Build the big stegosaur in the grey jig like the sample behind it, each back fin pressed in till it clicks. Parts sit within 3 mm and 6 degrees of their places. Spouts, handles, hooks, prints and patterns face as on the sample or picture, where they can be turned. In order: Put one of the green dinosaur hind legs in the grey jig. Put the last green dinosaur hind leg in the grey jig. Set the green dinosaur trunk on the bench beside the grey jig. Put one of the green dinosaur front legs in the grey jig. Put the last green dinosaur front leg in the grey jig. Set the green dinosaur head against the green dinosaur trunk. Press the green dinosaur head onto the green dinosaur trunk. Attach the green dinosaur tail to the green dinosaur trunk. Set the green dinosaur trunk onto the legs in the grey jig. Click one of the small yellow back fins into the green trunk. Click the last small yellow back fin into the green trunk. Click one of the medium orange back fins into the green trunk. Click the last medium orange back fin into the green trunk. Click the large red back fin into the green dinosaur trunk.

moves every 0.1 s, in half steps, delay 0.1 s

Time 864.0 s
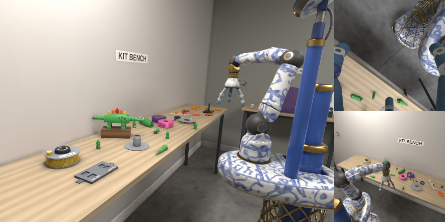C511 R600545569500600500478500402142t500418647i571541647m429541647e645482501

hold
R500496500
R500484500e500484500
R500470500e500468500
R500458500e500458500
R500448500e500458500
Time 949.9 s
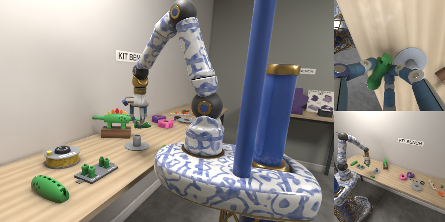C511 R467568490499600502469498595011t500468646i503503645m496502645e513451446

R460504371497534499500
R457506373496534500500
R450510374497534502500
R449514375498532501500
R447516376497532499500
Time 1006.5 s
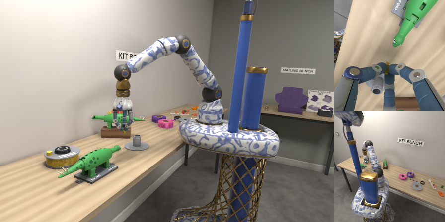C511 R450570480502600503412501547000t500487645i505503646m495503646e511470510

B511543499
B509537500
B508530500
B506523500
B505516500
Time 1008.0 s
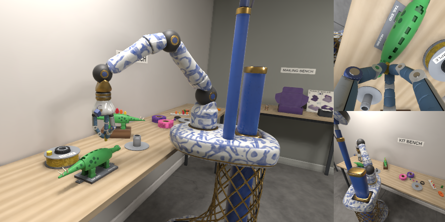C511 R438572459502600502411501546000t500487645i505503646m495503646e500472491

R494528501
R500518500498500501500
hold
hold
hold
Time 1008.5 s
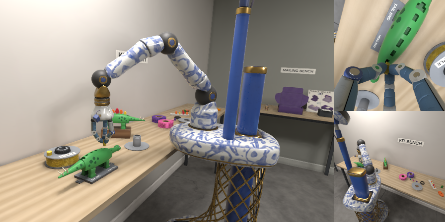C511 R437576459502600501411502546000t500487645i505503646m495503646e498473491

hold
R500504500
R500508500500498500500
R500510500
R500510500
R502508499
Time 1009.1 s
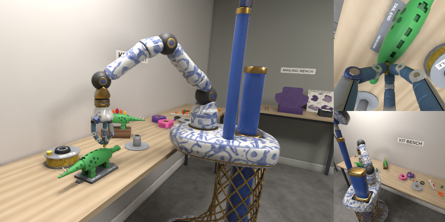C511 R437578459502600501411502545000t500487645i505503646m495503646e498474491

R502508499
R501510502
R501510502
R500510500
R500510500
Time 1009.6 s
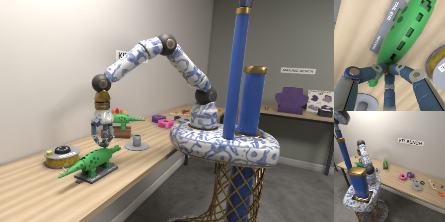C511 R437581459502600501411502545000t500487645i505503646m495503646e497475490

R500512500
R500512500t500530479
hold
hold
R501508502
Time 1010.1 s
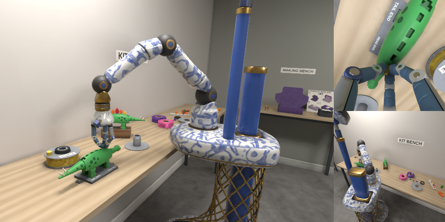C511 R437581459502600501411501545000t500487645i505503646m495503646e496475490

R501506502
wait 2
Rt500498497i492495493m507495493
Rt500488497i510505501m490505501
Rt500489496
Rt500488496i509506502
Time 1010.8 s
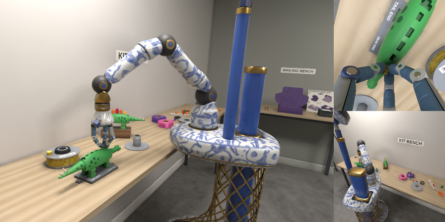C511 R437582459502600501411502545008t500481643i507503644m492504645e496475490

R500500500t500493501i512508504
Rt500499504i516510505
Rt500503504i518510505
Rt500504502i516507503
Ri504500501
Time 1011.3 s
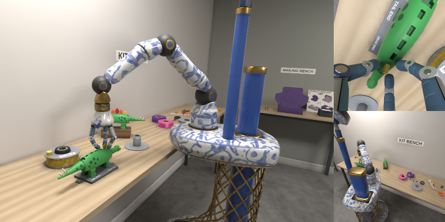C511 R437582459502600501411502545031t500474645i524515649m485508647e496476490

Rt500501501i492495498
Rt500499501i487493497
Ri483490495
Ri483489494
Ri484488493
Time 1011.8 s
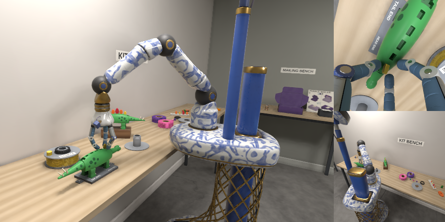C511 R437582459502600501411501545024t500475646i516510647m485508647e496475490

Ri488490493
Ri499498499
Ri510505504
Rt500504501i515510506m496502500
R500486500i516510505
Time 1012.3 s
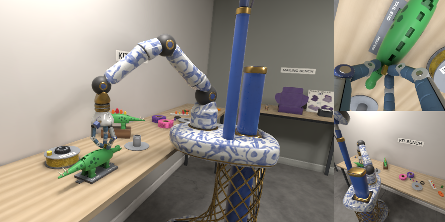C511 R437582459502600501411502545017t500475646i506503643m485508647e496476490

R501470502i512508503m497502500
R507456519500504500500i505503501
R512450544500508500500i499500500
R521456573500512500500
R527462595500514500500
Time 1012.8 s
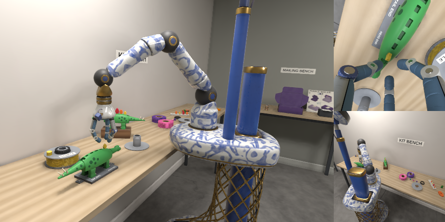C511 R439574463502600501412501547028t500479647i521512647m482510647e500470494

R532468611502518499500
R534474619502520499500
R536478622502520499500
R534478623502518499500
R534478623502518499500
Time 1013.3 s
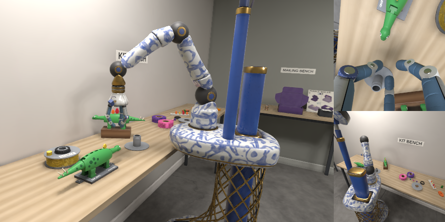C511 R447566492501600500421501561027t500479647i519511647m482510647e512458507

R534480623502520499500
R536484622502520499500
R536486622502520499500
R534488623502520499500
R534492623502520499500
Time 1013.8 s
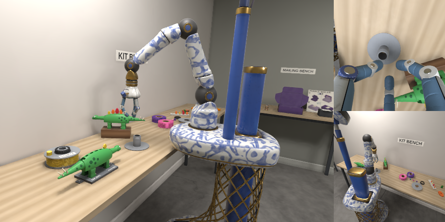C511 R458561528501600500434501575027t500479647i519511647m482510647e523452520

R535494625503518501500
R535496625503518501500
R534498623502520499500
R534500623502520499500
R534502623503520501500
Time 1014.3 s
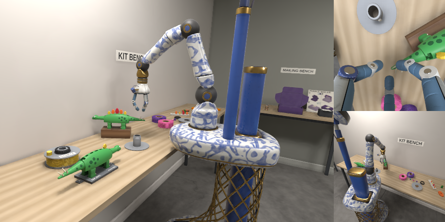C511 R467560561501600500449501586027t500479647i519511647m482510647e524452528

R536504622501518502500
R536510622500518500500
R536514622502520499500
R536520622503520501500
R535524621503518501500
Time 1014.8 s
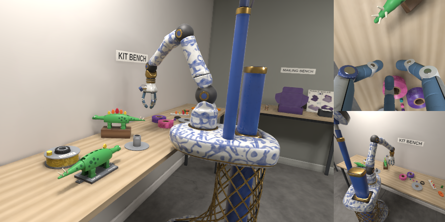C511 R476562591501600499463501593027t500479647i519511647m482510647e519455538

R535528621503518501500
R534532619502520499500
R533536617503520501500
R533540617501518502500
R532540615501518502500
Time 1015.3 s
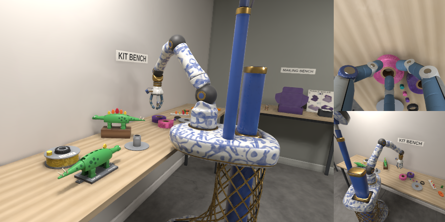C511 R487570626501600500482500598027t500479647i519511647m482510647e510470562

R532540615503518501500
R530538612503518501500
R528536604503516501500
R521528580503512501500
R512518553503508501500
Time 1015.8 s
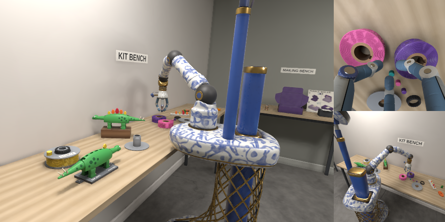C511 R496580655501600499497501600027t500479647i519511647m482510647e512490583

R504508528
R501504509501502502500
hold
hold
hold
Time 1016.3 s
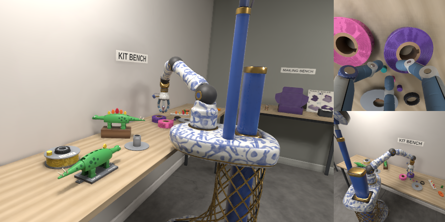C511 R497582660500600500500500600027t500479647i519511647m482510647e513493585

hold
B500499500
B499496500
B498491500
R501500502 B496485500
B495480500
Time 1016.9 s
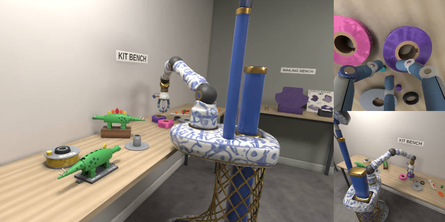C511 R497582662500600500500500600027t500479647i519511647m482510647e513493587

B494475501
B493470501
B492466501
B491463500
B491460500
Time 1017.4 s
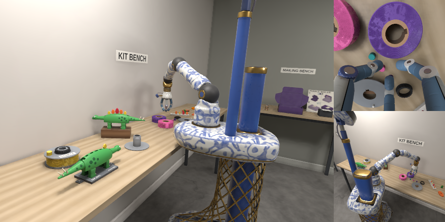C511 R503582675500600500500500600027t500479647i519511647m482510647e520493600

B490457500
B489454501
B489453501
B489452501
B489452501
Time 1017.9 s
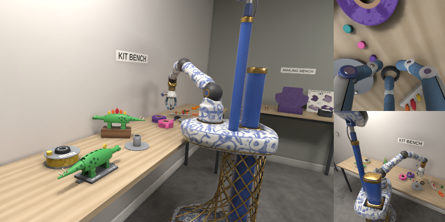C511 R514582696500600500500500600027t500479647i519511647m482510647e530493621

B489453501
B489454500
B490456500
B490458501
B491462501
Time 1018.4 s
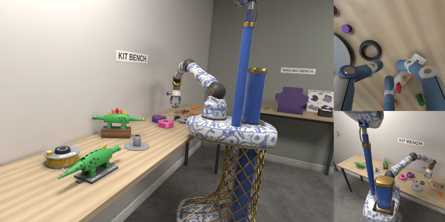C511 R525582722500600500500500600027t500479647i519511647m482510647e542493648

B492465500
B493469500
B494473501
B495478501
B496484500
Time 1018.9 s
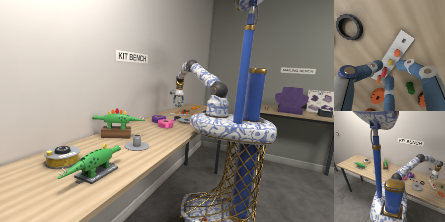C511 R532582736500600500499500600027t500479647i519511647m482510647e548493661

B497489500
B498494500
hold
hold
hold
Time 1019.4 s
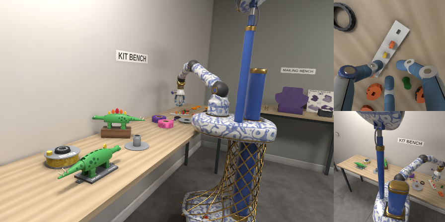C511 R534582741500600500499500600027t500479647i519511647m482510647e551493666

hold
Rt500498500m501499500
Rt500495500i496498500m503498500
hold
hold
hold
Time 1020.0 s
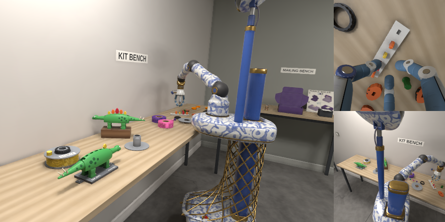C511 R534582741500600500499500600026t500475647i516510647m484509647e550493666

hold
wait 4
R503514498500502500500
R508528498500504500500
R510546497500506500500
R511558496500506500500
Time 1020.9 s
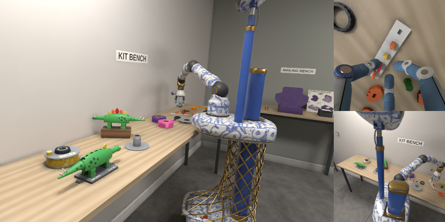C511 R535585741500600500501500600025t500474647i515509647m485509647e550494666

R507556496
R502544499500502500500
R500532500
R500524500
hold
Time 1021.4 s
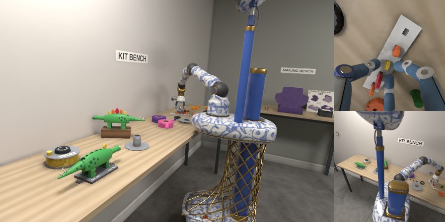C511 R536598740500600500504500600025t500474647i515509647m485509647e550500669

hold
hold
R500500500
Rt500504500i497498500m503499500
Rt500506500i495497500m504498500
Rt500506500i495496500m505498500
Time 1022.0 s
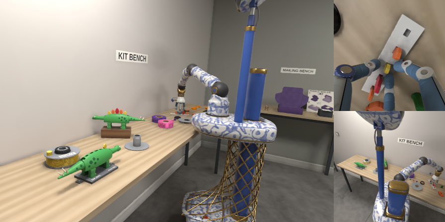C511 R536600740500600500504500600020t500477647i513508647m487508647e549500669

Rt500506500i495496500m505497500
Rt500506500i494496500m505497500
Rt500506500i494497500m505497500
Rt500506500i495497499m505497500
Rt500502499i497498498m502499499
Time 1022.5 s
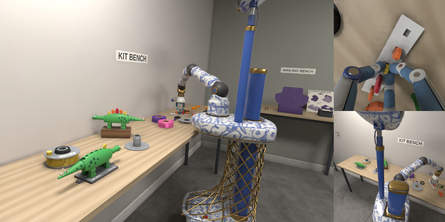C511 R536600740500600500504500600006t500484648i507504648m492505648e549500669

Rt500514492i482489486m517490487
Rt500525483i468481471m530482472
Rt500533476i462478458m537479460
Rt500531478i463478460m535479462
hold
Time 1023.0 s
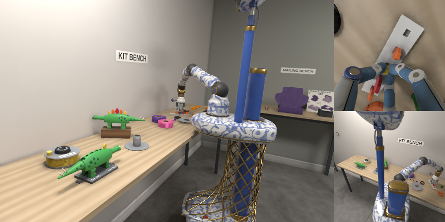C511 R536600740500600500504500600000t500487645i505503646m495503645e549500669

hold
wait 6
R500478500
R499454498
R498432489500498500500
R492420474500496500500
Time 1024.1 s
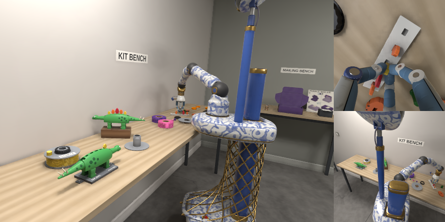C511 R536593740500600500504500600000t500487645i504503646m495503645e550495667

R483426443500492500500
R475444413499488498500
R468466389499484498500
R466482377499482498500
R464488369497482499500
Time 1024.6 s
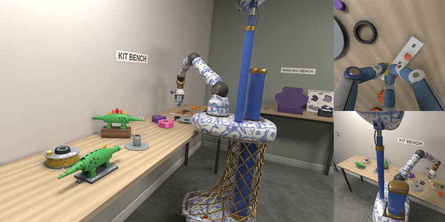C511 R530579719500600501493499600000t500487645i504503646m495503645e548474648

R465492368497482499500
R464494369497480499500
R463494367499480498500
R463494367499482498500
R464494369497482499500
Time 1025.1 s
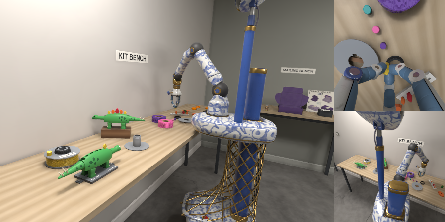C511 R521577688500600501478499598000t500487645i504503646m495503645e550463631

R465492370497482499500
R465492370497480499500
R464494369497480499500
R464494369497482499500
R465492370499482498500
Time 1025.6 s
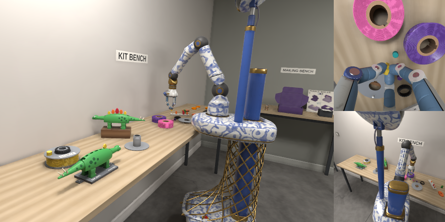C511 R511575653500600500461500592000t500487645i504503646m495503645e554456614

R463492371499482498500
R463494371497482499500
R465494370497480499500
R465494370497480499500
R465494370498482501500
